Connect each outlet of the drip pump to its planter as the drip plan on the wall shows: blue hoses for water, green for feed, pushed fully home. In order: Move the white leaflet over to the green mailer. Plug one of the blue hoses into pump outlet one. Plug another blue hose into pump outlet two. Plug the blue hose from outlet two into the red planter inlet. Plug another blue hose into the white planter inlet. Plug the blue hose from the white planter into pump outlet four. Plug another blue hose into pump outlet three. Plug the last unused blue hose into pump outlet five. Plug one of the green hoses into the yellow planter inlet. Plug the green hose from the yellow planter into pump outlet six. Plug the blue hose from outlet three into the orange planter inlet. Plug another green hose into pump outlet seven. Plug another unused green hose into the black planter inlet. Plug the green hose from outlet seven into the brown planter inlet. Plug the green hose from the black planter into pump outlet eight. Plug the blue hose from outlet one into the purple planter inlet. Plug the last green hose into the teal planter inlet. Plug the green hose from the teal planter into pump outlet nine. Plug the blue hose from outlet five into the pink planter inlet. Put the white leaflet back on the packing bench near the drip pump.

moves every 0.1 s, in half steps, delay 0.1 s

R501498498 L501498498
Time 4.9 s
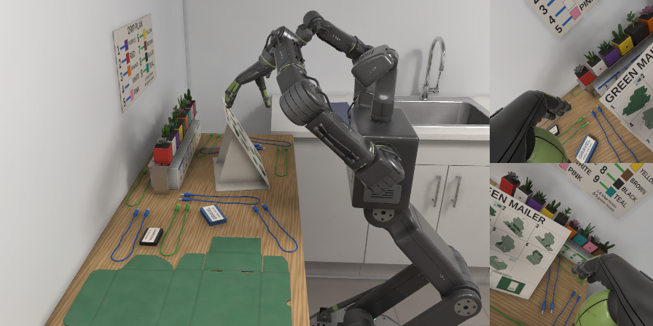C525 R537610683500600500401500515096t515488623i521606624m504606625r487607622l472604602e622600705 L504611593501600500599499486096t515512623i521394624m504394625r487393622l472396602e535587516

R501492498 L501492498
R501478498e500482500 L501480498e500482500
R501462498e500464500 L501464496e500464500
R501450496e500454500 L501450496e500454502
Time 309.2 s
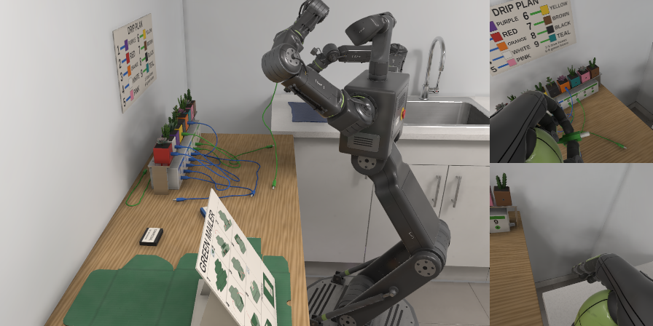C525 R563647761471591470428500570096t515488623i521606624m504606625r487607622l472604602e672609770 L540589667511591541597499476002t518466606i519443607m507455563r490457556l478458551e528574580

B513456492
B511463493
B508471494
B506481496
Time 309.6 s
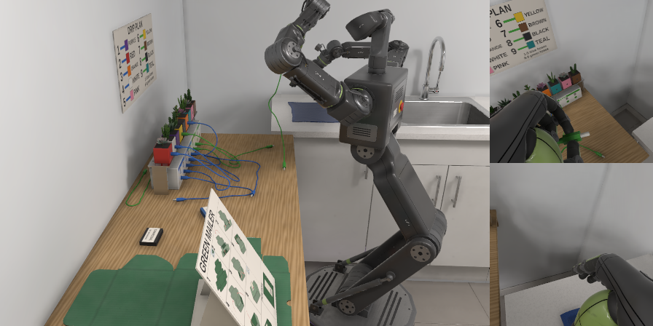C525 R570647781470591471430500572096t515488623i521606624m504606625r487607622l472604602e679608785 L545589688512591541596499473002t518466606i519443607m507455563r490457556l478458551e530575598

B503491498
hold
hold
hold
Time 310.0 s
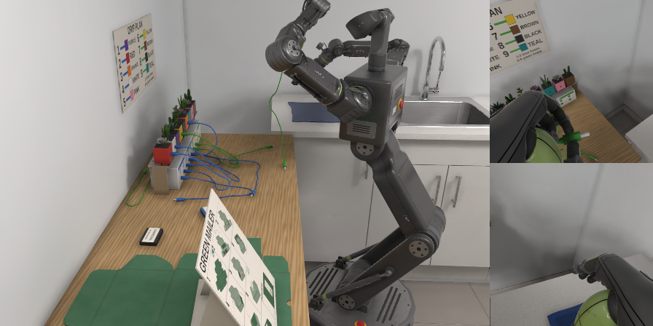C525 R571646785470591471430500572096t515488623i521606624m504606625r487607622l472604602e679608787 L546589691512590541596500473002t518466606i519443607m507455563r490457556l478458551e530575601

hold
hold
hold
hold
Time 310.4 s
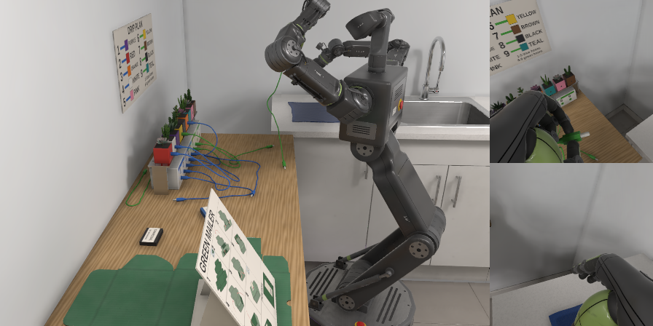C525 R571646785470591471431500572096t515488623i521606624m504606625r487607622l472604602e680609787 L546589692512591541596500473002t518466606i519443607m507455563r490457556l478458551e530574602

hold
hold
hold
hold
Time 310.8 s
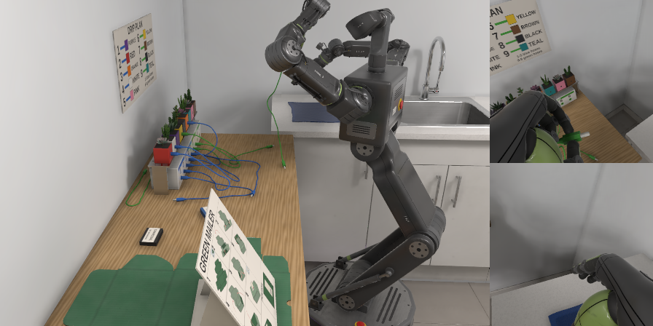C525 R571646785470591471431500572096t515488623i521606624m504606625r487607622l472604602e680609787 L546589691512590541596500473002t518466606i519443607m507455563r490457556l478458551e530574602

L474530485500484500500
L445562474500468500500
L433576466500462500500
L433574466500460500500
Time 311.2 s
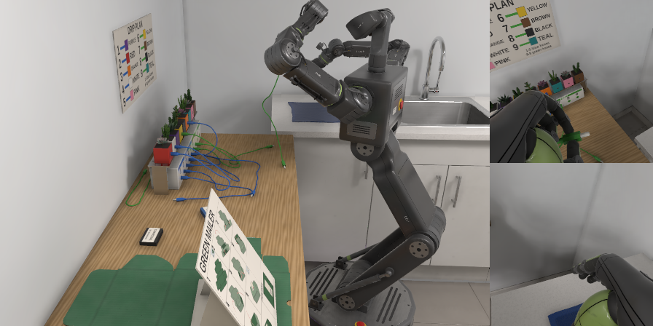C525 R571646785470591471431500572096t515488623i521606624m504606625r487607622l472604602e680609787 L536600687504591542600499491002t518466606i519443607m507455563r490457556l478458551e528579598

L435574468500460500500t501496498i501505497
L437574469500460500500t500495497i501507496
L436572470500460500500t500493497e489526490
L436572470500460502500t500492496i501508495e488524494
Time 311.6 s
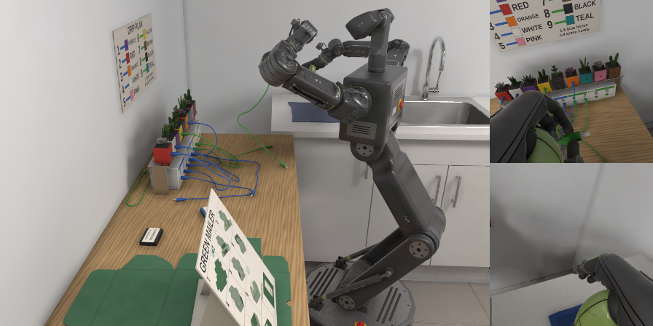C525 R571646785470591471431500572096t515488623i521606624m504606625r487607622l472604602e680609787 L523614682493590542598499517002t518466606i519443607m507455563r490457556l478458551e525586595

L436574470499462502500t501491496i502509495e485528499
L436574470500462500500e485530506
L433570475501460498500t501489495i502510495
L430568479503458497500
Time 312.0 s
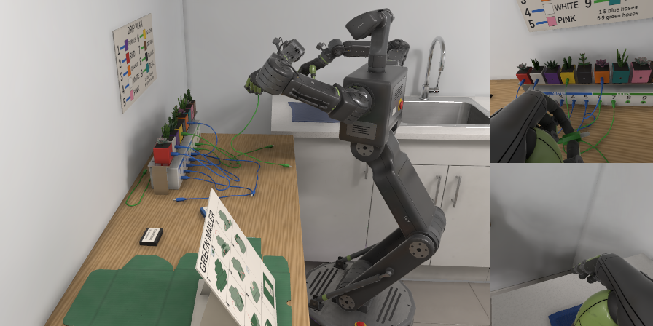C525 R571646785470591471431500572096t515488623i521606624m504606625r487607622l472604602e680609787 L508631676482590539589499545002t518466606i519444607m507455563r490457556l478458551e522592595

L425568485503458497500
L422564489505458497500
L419560496509458494500
L418558499512458491500e482526531
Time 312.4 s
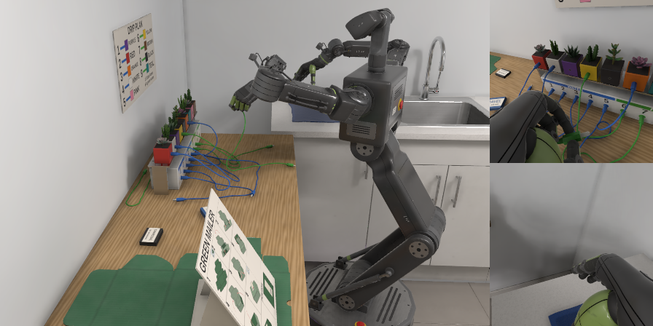C525 R571646785470591471431500572096t515488623i521606624m504606625r487607622l472604602e680609787 L491646673473590534571494571001t518466606i519444607m507455563r490457556l478458551e517600600

L416556501512458491500e483524535
L415554503513458493500e483524543
L417550505511460493500
L421540504509464494500
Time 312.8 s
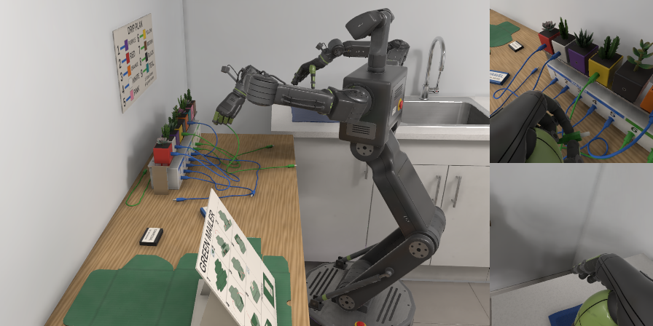C525 R571646785470591471431500572096t515488623i521606624m504606625r487607622l472604602e680609787 L472659674468589533544484588001t518466606i519444607m507455563r490457556l478458551e514605608

L429524504505470497500
L439510504502478500500
L466502504502488501500
hold
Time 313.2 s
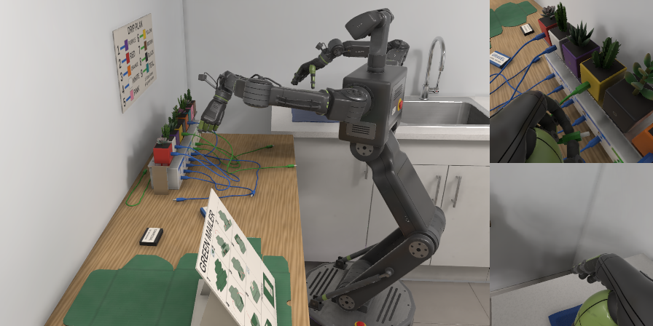C525 R571646785470591471431500572096t515488623i521606624m504606625r487607622l472604602e680609788 L457664675464589528525480595001t518466606i519444607m507455563r490457556l478458551e512609617

L501496498t501491496i502509496
Lt501495497i501506497
Lt500496498i500505498
hold
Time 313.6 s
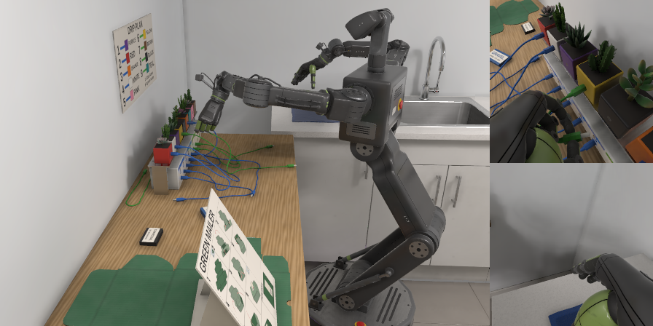C525 R571646785470591471431500572096t515488623i521606624m504606625r487607622l472604602e680609788 L457664675463589529524480595002t518466607i520444607m507455563r490457556l478458551e512609617

Lt500495498
hold
hold
hold
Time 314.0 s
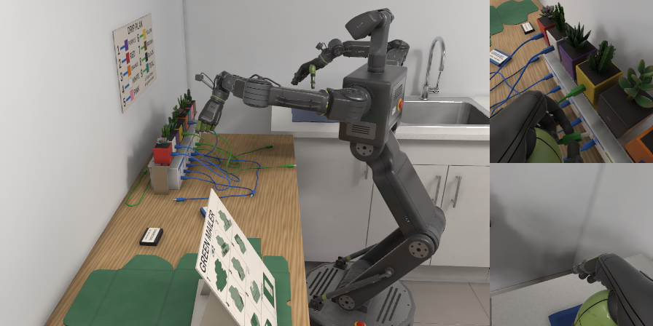C525 R571646785470591471431500572096t515488623i521606624m504606625r487607622l472604602e680609787 L457664675463589529525480595002t518467607i519444608m507455563r490457556l478458551e512609617

L492498500499490496500
L482498502499480494500
L481498505501476494500
L481498505501474494500
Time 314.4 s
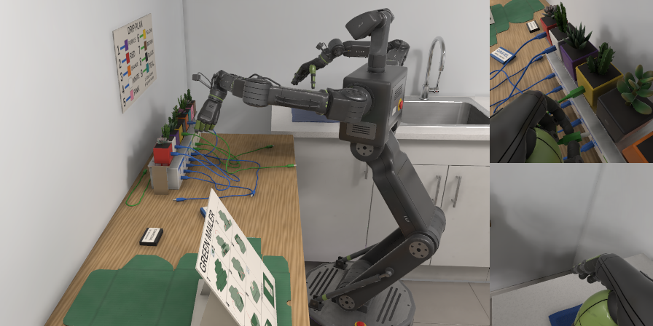C525 R571646785470591471431500572096t515488623i521606624m504606625r487607622l472604602e680609787 L454664675463590524515480597002t518467607i519444608m507455563r490457556l478458551e512610623

L480496503499474494500
L480498503499478494500
L486498501501486496500
L489496498t500494497i501505497
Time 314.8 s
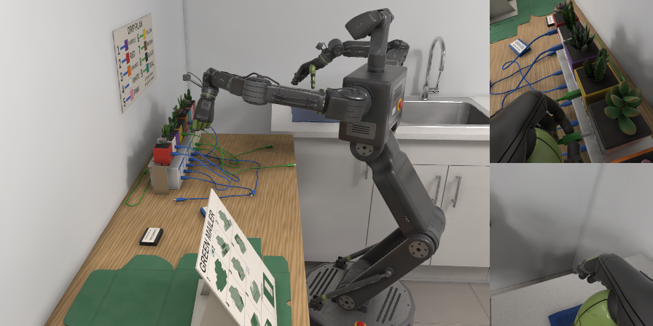C525 R571646785470591471431500572096t515488623i521606624m504606625r487607622l472604602e680609788 L449664677464592518497480598002t518467607i519444608m507455563r490457556l478458551e512611633

L493492497t500495497
L498488500
L500496498
L497508495
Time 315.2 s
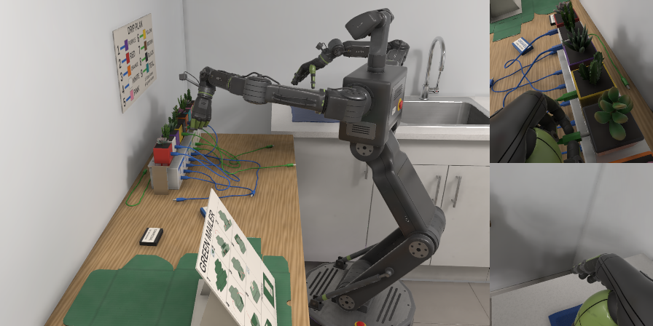C525 R571646785470591471431500572096t515488623i521606624m504606625r487607622l472604602e680609788 L448663677464592518496479598002t518466607i519444607m507455563r490457556l478458551e512611635

L495506495
L493498497500498500500t501494498
L495494497t501494497i501507496
Lt502493497i501508496
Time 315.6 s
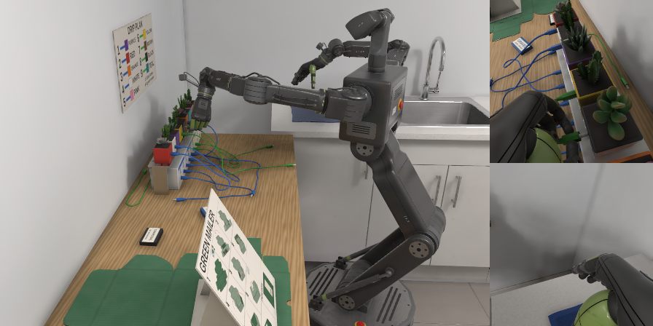C525 R571646785470591471431500572096t515488623i521606624m504606625r487607622l472604602e680609787 L448663677464592517495480598002t517466606i519443607m507455563r490457556l478458551e512612636

L497498497t503491496i502509495
Lt503490496
L499500496t503489495i502510494
L507500496
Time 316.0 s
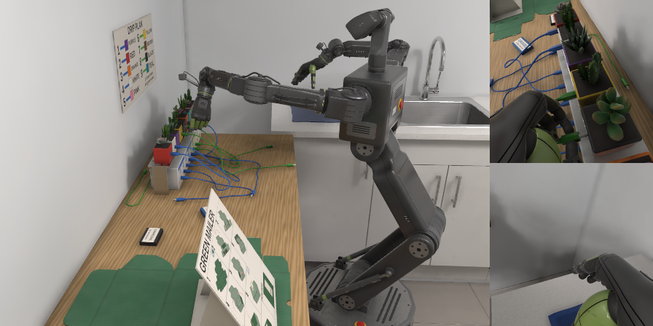C525 R571646785470591471431500572096t515488623i521606624m504606625r487607622l472604602e680609787 L448663677464592517495480598001t517465606i520444607m507455563r490457556l478458551e512612635

L518498496500502500500e499490486
L518498496t502491496i502509495
L509496496t501495498i501506497
Lt501496499i501505498
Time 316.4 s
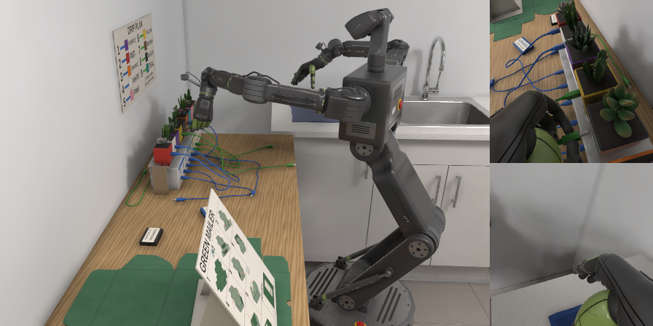C525 R571646785470591471431500572096t515488623i521606624m504606625r487607622l472604602e680609788 L450663677464592517496480598001t518466606i520444607m507455563r490457556l478458551e512610633

Lt501496498
hold
Li500505497
hold
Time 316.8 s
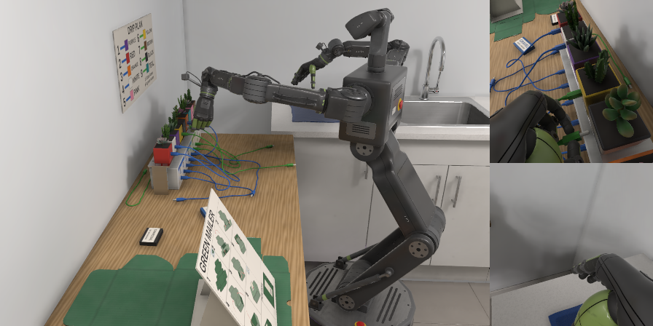C525 R571646785470591471431500572096t515488623i521606624m504606625r487607622l472604602e680609788 L450663677464592518496480598002t519466607i519444607m507455563r490457556l478458551e512610633

L503500495
hold
L501498496
hold
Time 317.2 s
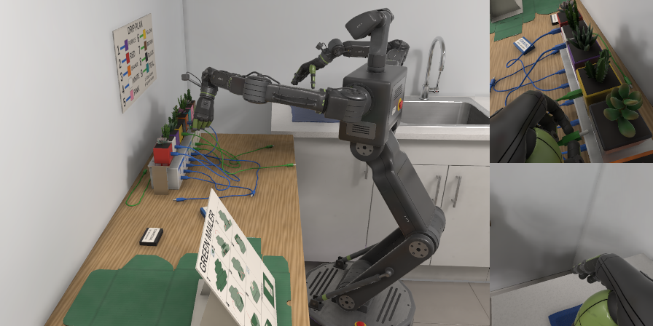C525 R571646785470591471431500572096t515488623i521606624m504606625r487607622l472604602e680609788 L450663676464592518496480598002t519466607i519444607m507455563r490457556l478458551e512610632

hold
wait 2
L498494500500510498500
L492492502499518496500
L490492500
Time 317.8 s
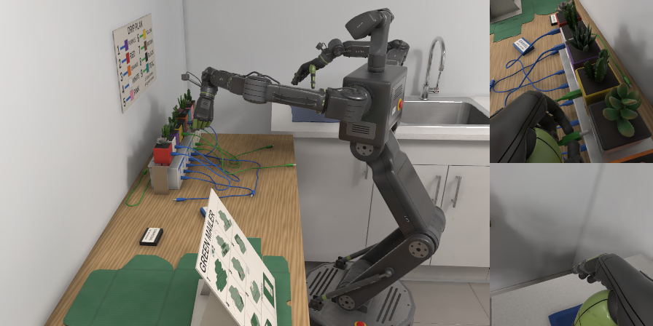C525 R571646785470591471431500572096t515488623i521606624m504606625r487607622l472604602e680609788 L450663677466592519500480598002t519466607i519444607m507455563r490457556l478458551e512610632

L491498498
L495506497
L497508495
L497498497
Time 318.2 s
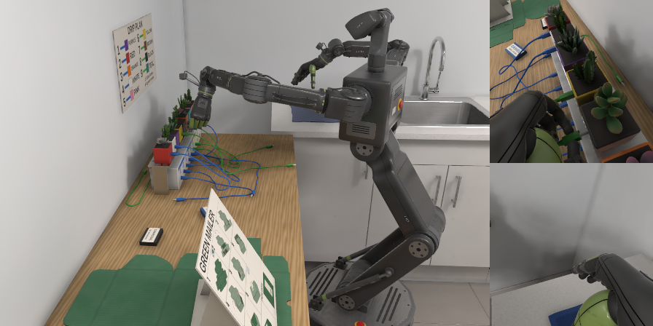C525 R571646785470591471431500572096t515488623i521606624m504606625r487607622l472604602e680609788 L448663677467592520503480598002t519466607i519444607m507455563r490457556l478458551e512611633

L498488499
L496492499t500494497i501506497
L493500497t500493497i501507497
L493502497t501492496i502508496
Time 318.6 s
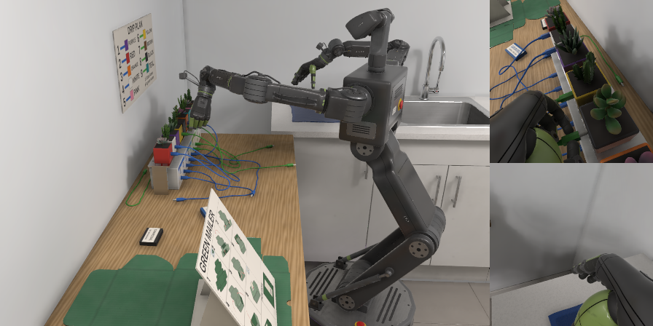C525 R571646785470591471431500572096t515488623i521606624m504606625r487607622l472604602e680609788 L448663677467592520503480598002t517466606i519444607m507455563r490457556l478458551e512611634

Lt502491496i502509495
Lt503490495i502510494
hold
L498500499
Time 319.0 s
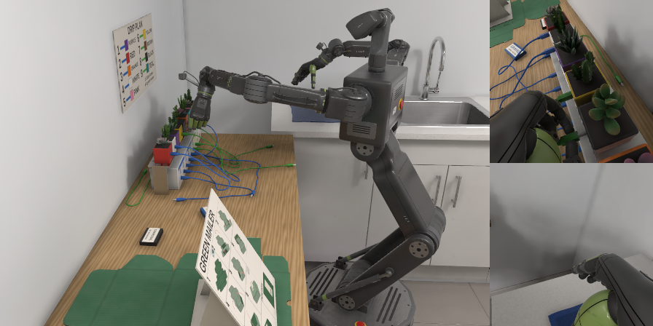C525 R571646785470591471431500572096t515488623i521606624m504606625r487607622l472604602e680609787 L447663677467592520503480598001t517465606i519444607m507455563r490457556l478458551e512611634

L509500496t503490496
L519500495
L516498496t502491496i502509495
Lt501495498i501506497
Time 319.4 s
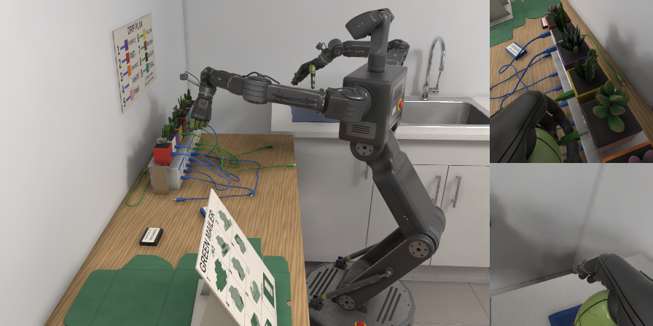C525 R571647785470591471431500572096t515488623i521606624m504606625r487607622l472604602e680609788 L450663677467592520503480598001t518466606i519444607m507455563r490457556l478458551e512610632

Lt501496499i501505498
hold
Lt501495498
hold
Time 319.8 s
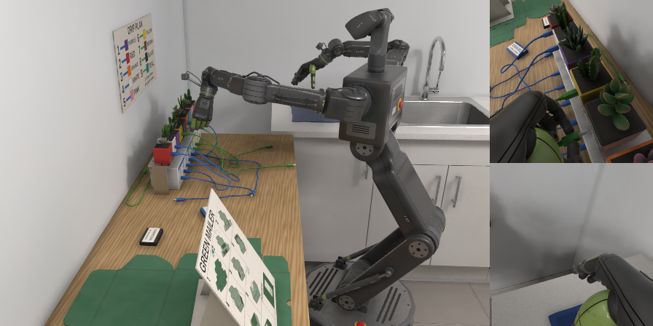C525 R571646785470591471431500572096t515488623i521606624m504606625r487607622l472604602e680609788 L450663677467592520503480598002t518466607i519444607m507455563r490457556l478458551e512610632

hold
L499502494501508487500
L494506491499514478500
L492506492498512484500
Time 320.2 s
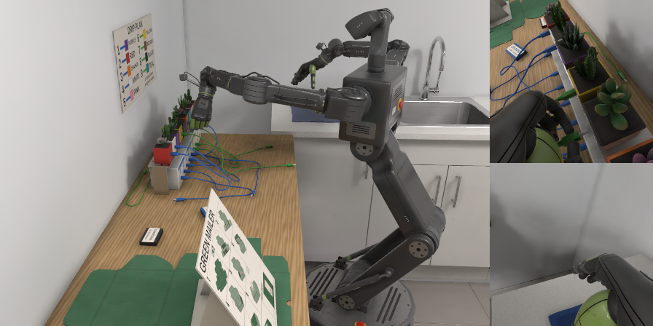C525 R571646785470591471431500572096t515488623i521606624m504606625r487607622l472604602e680609788 L449664676476595521507480598002t518466607i519444607m507455563r490457556l478458551e512611633

L491500496
L494492501
L499488502
L500498498
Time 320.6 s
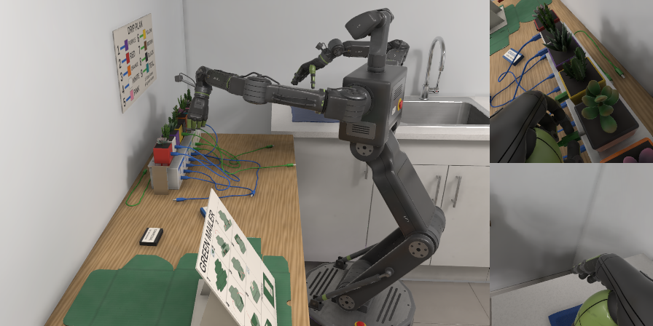C525 R571646785470591471431500572096t515488623i521606624m504606625r487607622l472604602e680609788 L448663677479595521508480598002t518466607i519444608m507455563r490457556l478458551e512611635

L499508494
L497506495500498500500
L495496497
hold
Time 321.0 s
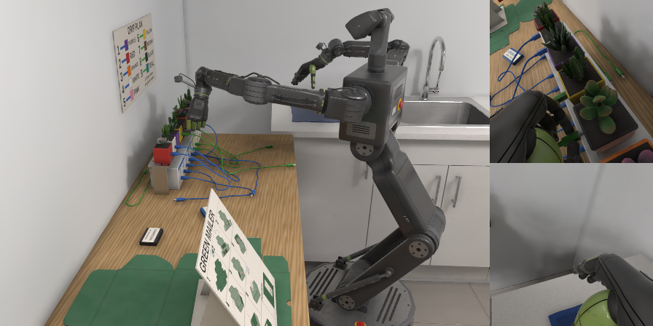C525 R571646785470591471431500572096t515488623i521606624m504606625r487607622l472604602e680609788 L447664676479595521508480598002t518466607i519444607m507455563r490457556l478458551e512612636

Lt501494497i500506496
Lt501493497i501507496
Lt502491496i502508496
Li502508495
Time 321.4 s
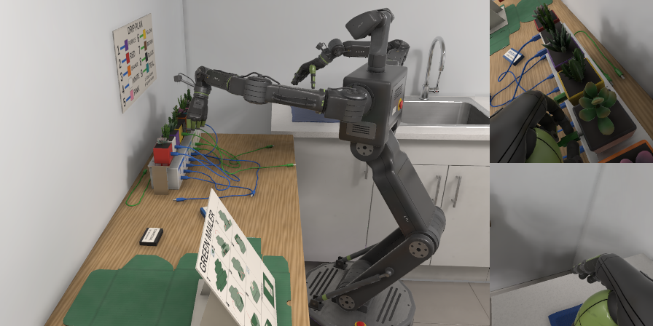C525 R571646785470591471431500572096t515488623i521606624m504606625r487607622l472604602e680609788 L447664676479595521508480598002t518466607i519444607m507455563r490457556l478458551e512612636

L500498498502498500500t502487494i502512493
L496498499502490500500t503480488i503518487m500500501r500500501l500501501
L492498500500484500500t504477485i504521484
L488498501500484500500t504477485
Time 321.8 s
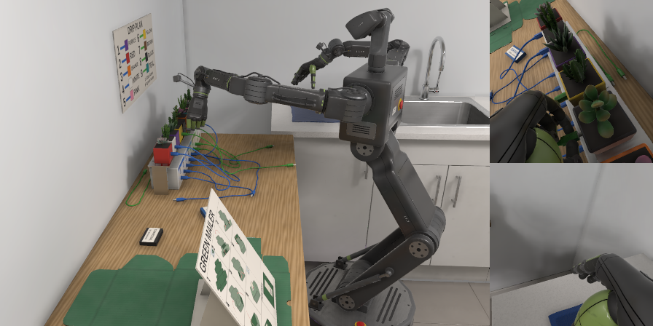C525 R571646785470591471431500572096t515488623i521606624m504606625r487607622l472604602e680609787 L447664677478595520501480598000t517465606i519444607m507455563r490457557l478459552e513613640

L487498499500488502500t504477486r500500499l501500499
L487498497m500500499
L485498495i505522484
L483498498500500500500
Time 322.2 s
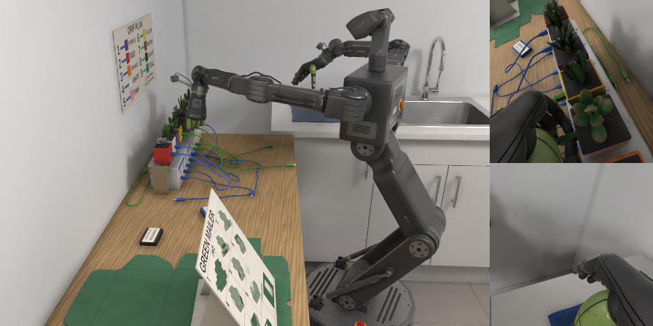C525 R572646785470591471431500572096t515488623i521606624m504606625r487607622l472604602e680608787 L445664677477595519496480598000t516464606i519443608m507455563r490457556l478459551e514614645

L483498498
L484496500
hold
L489494498
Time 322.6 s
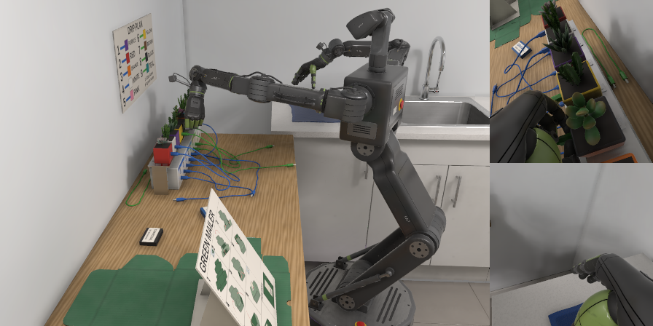C525 R572646785470591471430500572096t515488623i521606624m504606625r487607622l472604602e679608787 L444664677477596518496480598000t515463606i518443608m507455563r490457556l478459551e515615649

L489492498
L495494497500506502500
L504496493500512502500t504483489i504518488
L506498492t501494497i501507497
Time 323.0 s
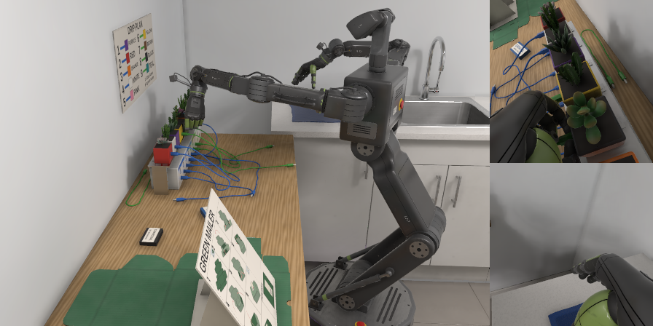C525 R571646785470591471431500572096t515488623i521606624m504606625r487607622l472604602e679608787 L445664677477595519500480598000t516464606i518443608m507455563r490457556l478459551e514613643

Lt499501500i500499500
Lt499503500i500497500
Lt499504501i499495500
Lt500506500i499493499m500501505r500500503l500500503
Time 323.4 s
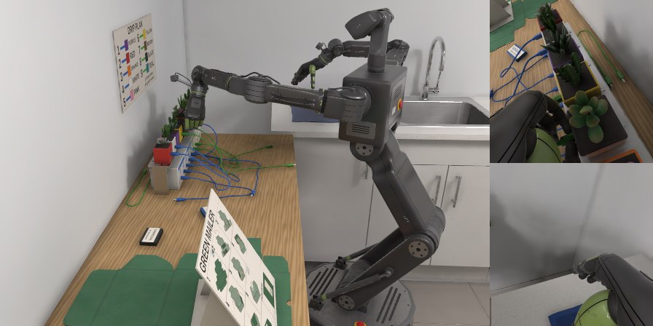C525 R571646785470591471431500572096t515488623i521606624m504606625r487607622l472604602e680609788 L445664677477595520501480598005t515467607i518440608m507455563r490457556l478459551e513613642

Lt501504500m500501506r500501504l500501503
Lt502501500i500498500m500500506r500502507l501502506
L501496498500500502500t502499500m500500506r500501504l500501504
L508492498501502512500i500501500m500500505r500500504l500500503e496486472
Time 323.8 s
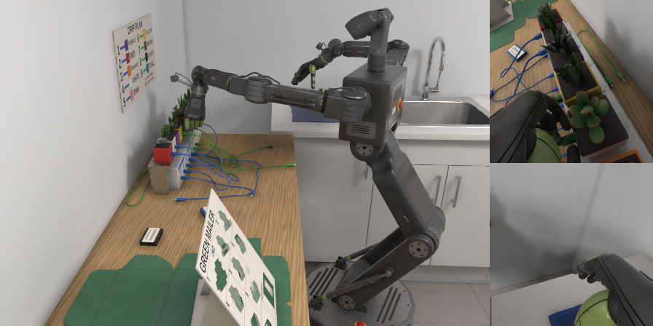C525 R571646785470591471431500572096t515488623i521606624m504606625r487607622l472604602e680609788 L445664677477595520501480598010t517471607i518435608m507456570r490459562l479460556e513613641

L514488497501504522500m499501504r500500502l500500502e494478446
L519486494502506524500r500500502
L518488496502506524500m500500501r500500502
L512492497502502516500l500500501
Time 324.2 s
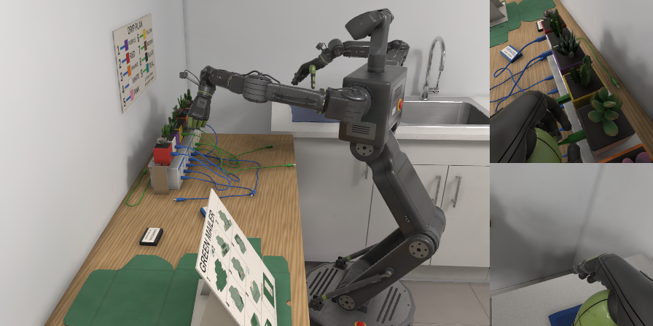C525 R571646785470591471431500572096t515488623i521606624m504606625r487607622l472604602e680609787 L448661677461590522508480598009t517470607i518436608m506457574r490459565l478460558e512609629

Lr500501501
hold
hold
L526486496500508500500l501501501
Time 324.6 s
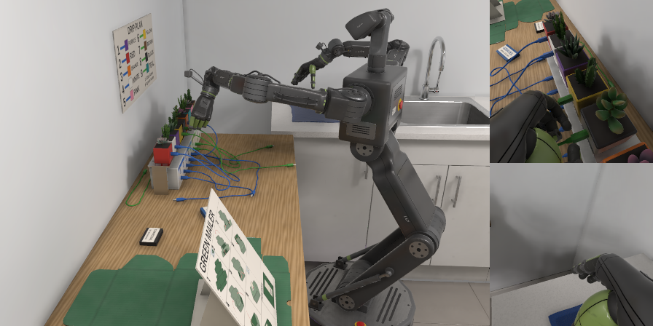C525 R571646785470591471431500572096t515488623i521606624m504606625r487607622l472604602e680609787 L448661677459589522509480598009t517470607i518436608m506457574r490460566l478460559e512609628

L552476492498516500500
L567480489495528503500
L571492490491538504500
L570502490489540505500e507486449
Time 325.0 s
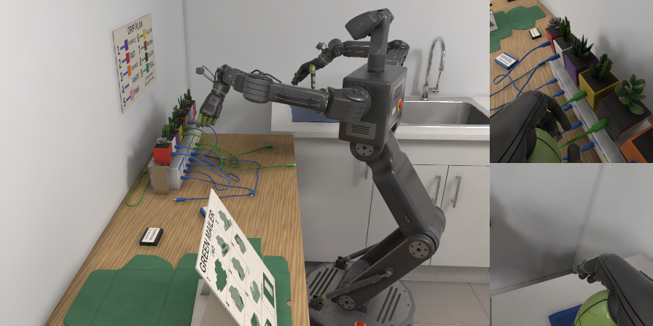C525 R571646785470591471430500572096t515488623i521606624m504606625r487607622l472604602e680609788 L461657676462589526528484595009t517470607i518436608m506457574r490460566l479461560e513605617

L568506492489542505500e508486455
L566504493489542505500
L566504493489542505500
L568504490487542505500
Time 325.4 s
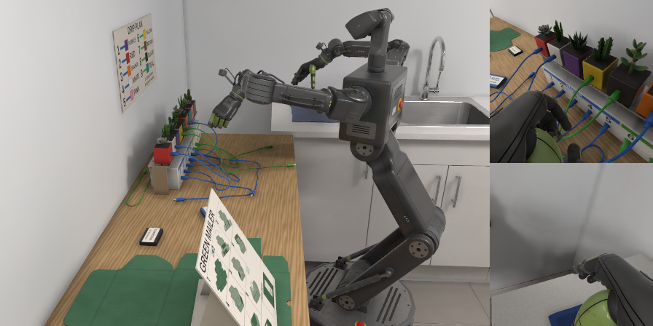C525 R571646785470591471431500572096t515488623i521606624m504606625r487607622l472604602e680609788 L476659675467590530557494582009t517470607i518436608m506457574r490460566l479461560e515603607

L564504491489538505500
L540502495494524501500
L514500497498508500500
hold
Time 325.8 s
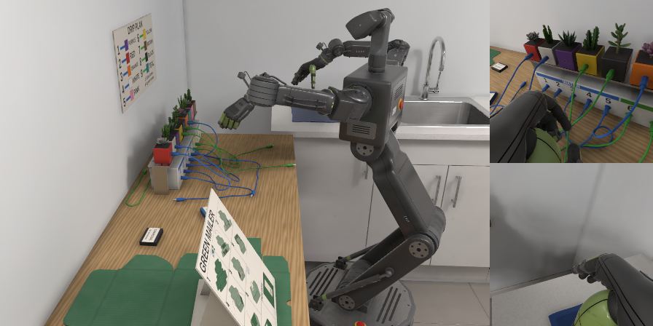C525 R571646785470591471431500572096t515488623i521606624m504606625r487607622l472604602e680609788 L485660674471590531572499570009t517470607i518436608m506457574r490460566l479461560e516603602

hold
hold
hold
Rm500499500
Ri498500500m500485500r500492501l500499501
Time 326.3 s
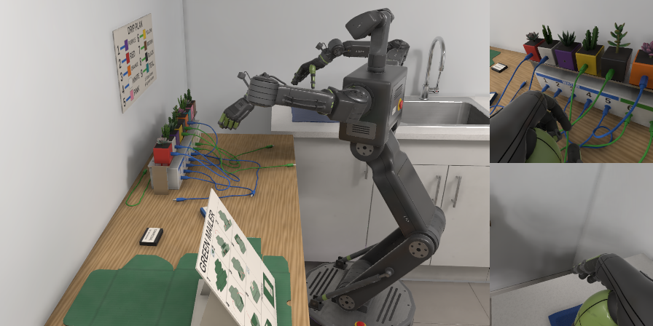C525 R571646785470591471431500572096t515488623i521606624m504606625r487607622l472604602e680609788 L485660674471591531571499570009t517470607i518436608m506457574r490460566l479461560e516603602

Ri496500500m500453485r500462496l502480507
Ri495500500m501445465r502437471l505448498
Rm502459453r502448450l507438471
Ri498500500m502483465r502475452l505460452
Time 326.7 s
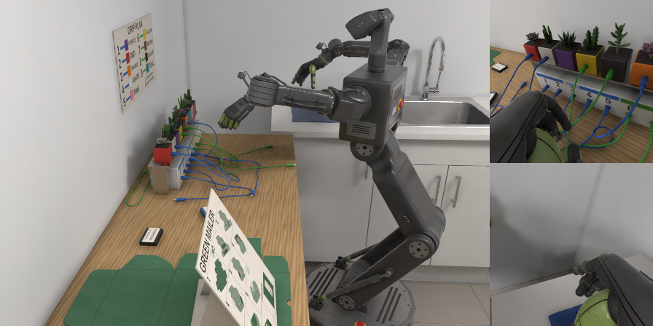C525 R571646785470591471431500572076t515488623i517605624m505553600r488552605l475564607e680609788 L484660674471591531571499570009t517470607i518436608m506457574r490460566l479461560e516603602

Rr501496474l502487464
Rl500500483
Rl500501496
Rr500500499l500501497
